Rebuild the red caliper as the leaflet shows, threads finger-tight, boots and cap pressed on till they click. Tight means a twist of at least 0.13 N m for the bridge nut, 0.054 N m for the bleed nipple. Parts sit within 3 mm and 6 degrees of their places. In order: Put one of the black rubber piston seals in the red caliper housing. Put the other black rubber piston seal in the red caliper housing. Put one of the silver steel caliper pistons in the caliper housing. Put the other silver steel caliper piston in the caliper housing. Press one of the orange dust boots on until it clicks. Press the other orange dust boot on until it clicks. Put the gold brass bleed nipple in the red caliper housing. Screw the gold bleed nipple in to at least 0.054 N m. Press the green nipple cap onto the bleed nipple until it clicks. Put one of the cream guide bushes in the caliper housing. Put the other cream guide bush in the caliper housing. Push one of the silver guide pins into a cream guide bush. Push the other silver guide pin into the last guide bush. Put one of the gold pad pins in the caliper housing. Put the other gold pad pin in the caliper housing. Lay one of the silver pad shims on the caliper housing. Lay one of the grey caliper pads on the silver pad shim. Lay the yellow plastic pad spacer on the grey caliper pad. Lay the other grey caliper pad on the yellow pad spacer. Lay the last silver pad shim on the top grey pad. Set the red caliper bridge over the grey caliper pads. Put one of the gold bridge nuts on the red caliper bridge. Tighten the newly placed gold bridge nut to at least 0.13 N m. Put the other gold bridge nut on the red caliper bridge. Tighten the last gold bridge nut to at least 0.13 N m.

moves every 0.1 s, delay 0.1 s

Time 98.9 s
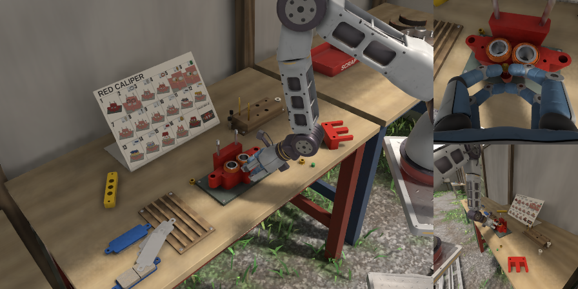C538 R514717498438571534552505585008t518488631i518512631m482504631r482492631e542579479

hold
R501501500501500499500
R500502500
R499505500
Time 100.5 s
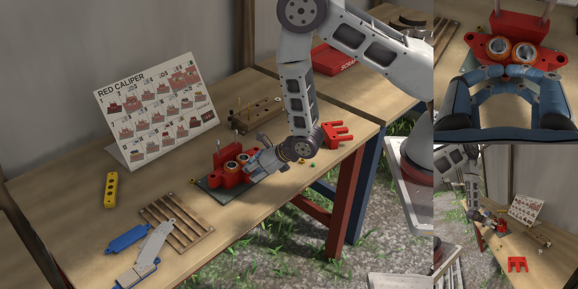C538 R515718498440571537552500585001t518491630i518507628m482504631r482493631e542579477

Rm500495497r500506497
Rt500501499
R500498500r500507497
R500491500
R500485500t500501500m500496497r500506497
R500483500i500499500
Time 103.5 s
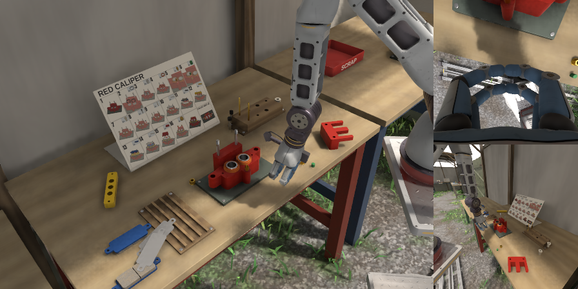C538 R539713480486599508554501584000t518492629i518506629m482506630r482493630e558557473

R533501483491500484500
R531499485492500485500
R520499492496500490500
R508500500500500495500
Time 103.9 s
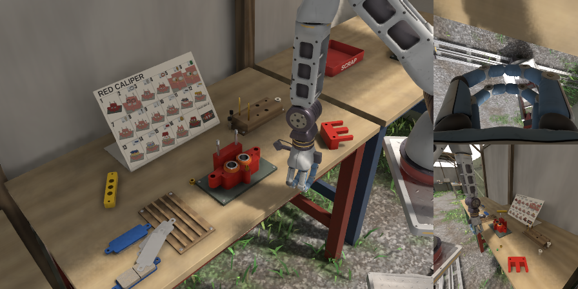C538 R554713472508600495554500584000t518492629i518506629m482506630r482493630e558557473

R502500505502500498500
R498500506503500501500
R485501506503500507500
R474502506503500512500
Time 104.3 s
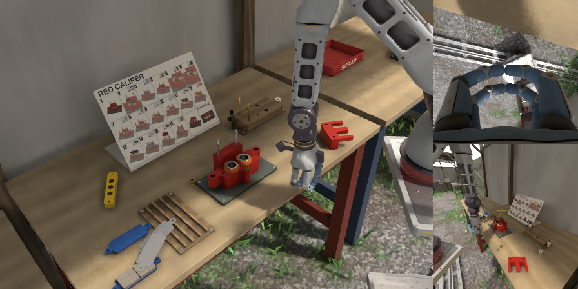C538 R556713474512599497554496584000t518492629i518506629m482506630r482493630e558557473

R479501504502500510500
hold
hold
hold
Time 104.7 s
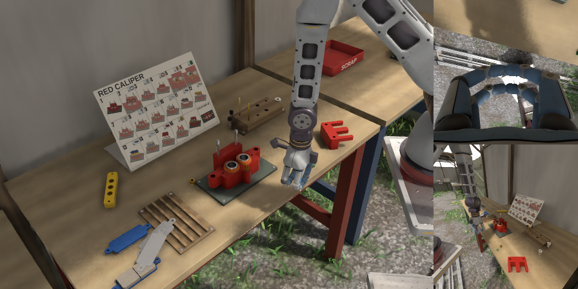C538 R548714475500600500554500584000t518492629i518506629m482506630r482493630e558557473

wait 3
Rt500498502i500502502m500501501r500499501
Rt500489510i500515513m500514512r500486512
Rt500463519i500540520m500543520r500457520
Rt500447516i500556516m500563516r500441516
Rt500449507i500552506m500557505r500445506
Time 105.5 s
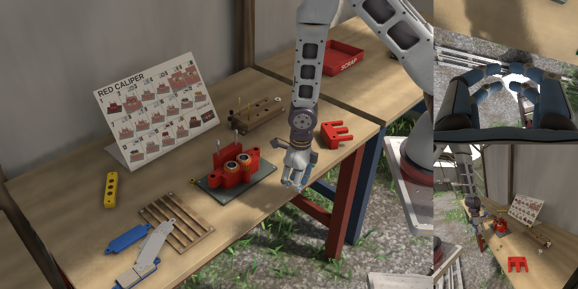C538 R548714475500600500554500584025t518479640i518520641m482520642r482479642e558557473

Ri500533498r500467497
Rt500485497i500516497m500512496
Ri500506498
Rm500500499
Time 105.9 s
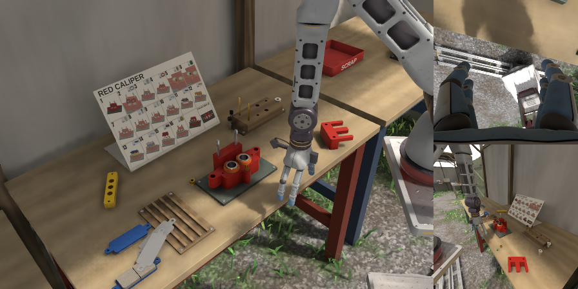C538 R548714475500600500554500584126t518429647i518571648m482575647r482426648e558557473

hold
R498497501t500509500i500497500m500496500r500504500
R494490503500501500500t500513500i500493500m500493500r500508500
R484488509500504500500t500512500i500490500m500489500r500511500
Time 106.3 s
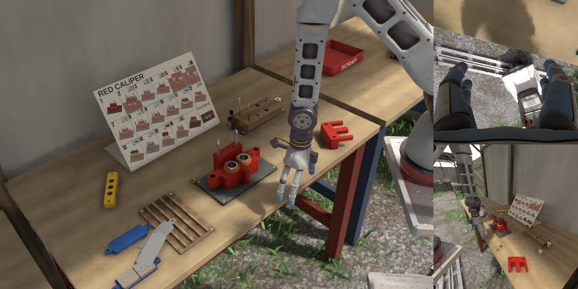C538 R548713476500600500554500584126t518428647i518573647m482574647r482426647e558557473

R471493517500507500500t500508500i500490500m500489500r500511500
R459498523500510500500t500506500i500490500m500489500r500510500
R453499527500512500500i500489500m500490500r500510500
R453499527500511500500t500504500i500489500m500489500r500510500
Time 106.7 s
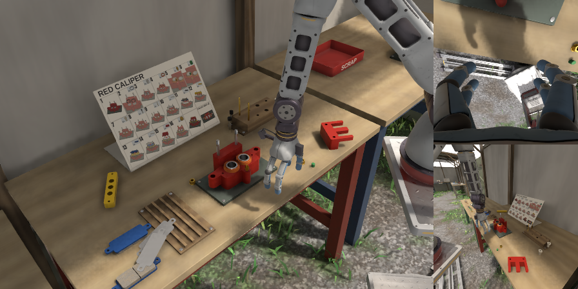C538 R536710483500600500562500578103t518442647i518561647m482561647r482439647e560556475

R457499524500510501500t500505500i500489500m500489500r500510500
R466500519500508501500t500506500i500489500m500489500r500510500
R477503513500506500500t500507500i500489500m500489500r500511500
R487504507t500507500i500489500m500489500r500511500
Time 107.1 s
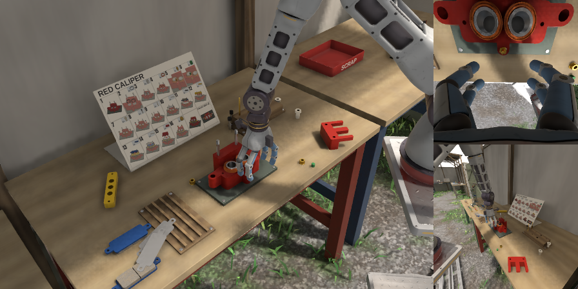C538 R519710494500600500573500568084t518448647i518548647m482548647r482451647e556561481

R495502503t500508500i500489500m500489500r500511500
Rt500508500i500488500m500488500r500511500
Rt500508500i500488500m500488500r500512500
Rt500508500i500488500m500488500r500512500
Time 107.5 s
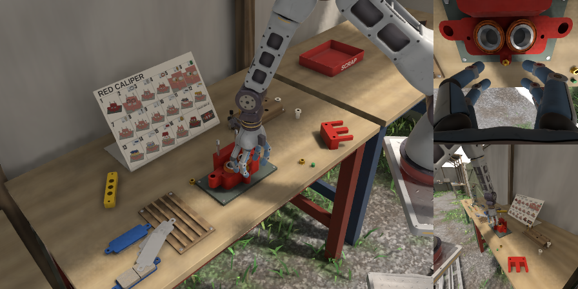C538 R515711496500600500575500566062t518457647i518535647m482535647r482464647e555563482

Rt500510500i500488500m500488500r500512500
Rt500511500i500488500m500488500r500512500
Rt500511500i500494500m500494500r500506500
Rt500511499i500494499m500494499r500506499
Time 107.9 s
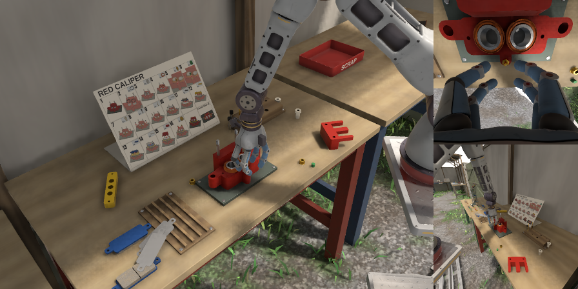C538 R515711496500600500575500566036t518469647i518521647m482521647r482477647e555563482

Rt500511499r500505499
Rt500501500i500496499m500496499r500504499
Rt500503499i500492498m500492498r500508498
Rt500501500i500499500m500499500r500501500
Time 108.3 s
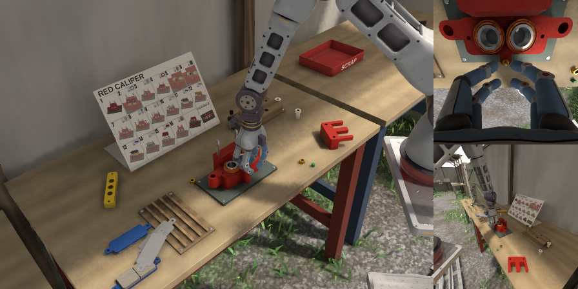C538 R515711496500600500575500566019t518480646i518515646m482516646r482484646e555563482

Rt500504501
Rt500503501i500503501m500503501
R500501500t500501500r500499500
R500505500t500503499i500496499m500495499r500505499
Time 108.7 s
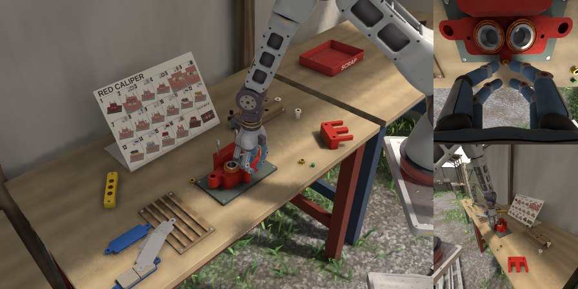C538 R515711496500600500575500566015t518482647i518514646m482514646r482485646e555563482

R500509500t500502500i500501500m500501500r500500501
R500510500500501500500
R500509500r500497501
hold
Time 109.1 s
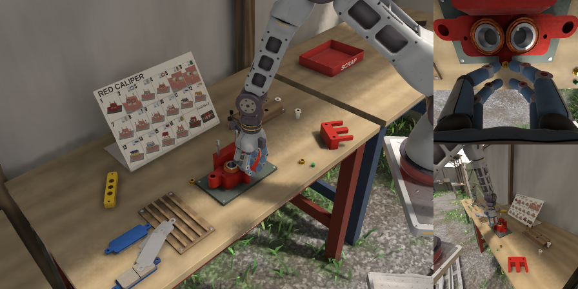C538 R515714496500600500575500566013t518485647i518514646m482514646r482486647e553565482

hold
hold
hold
R494500500
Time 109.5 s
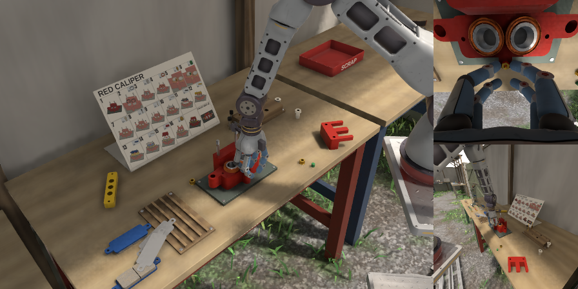C538 R515715496500600500576500566014t518485647i518515646m482515646r482485647e552566482

R489500499
R492501496
R499500492i500496499
R505500488i500494499
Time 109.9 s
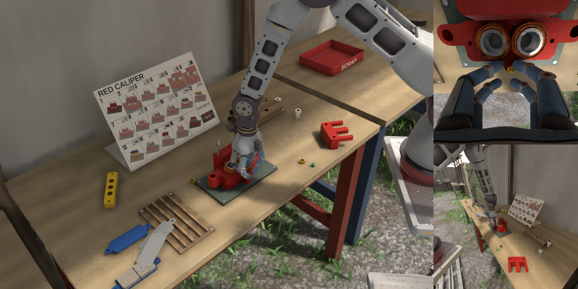C538 R513715495500600500576500566020t518485647i518521648m482515646r482485647e551567482

R510500488i500491498
R516501500i500488497
R519501513i500488497
R510500517i500496499
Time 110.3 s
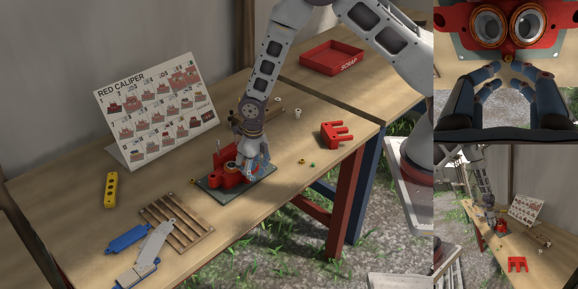C538 R518715493500600500575500566013t518485647i518514646m482515646r482485647e552565480

R497499513i500501501
R489500510501500500500i500503501
R486500508501500501500t502504499i500503501
R485500500t502508497
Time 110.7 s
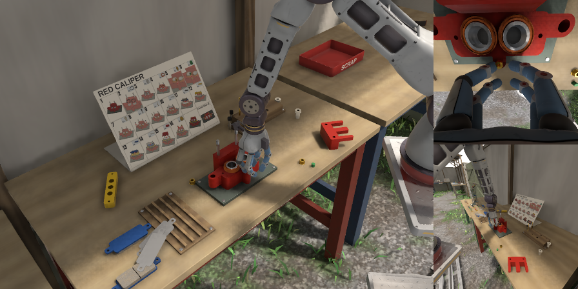C538 R517715498500600500575500566019t517478648i518513646m482515646r482485647e553566484

R486500490t502508497
R491500486t501504499
R500500488t500500501
R507500488t499498501
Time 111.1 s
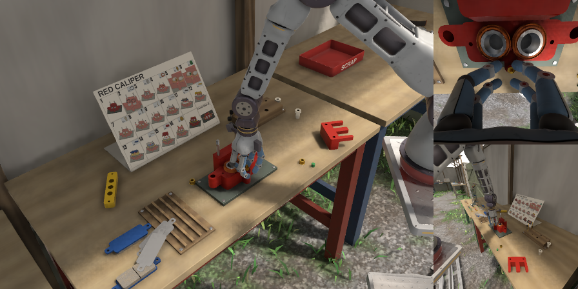C538 R512715495499600501575500566017t519487646i518520648m482515646r482485647e551567482

R510501488i500493498
R516501500i500490497
R520501513i500489497
R510500517i500496499
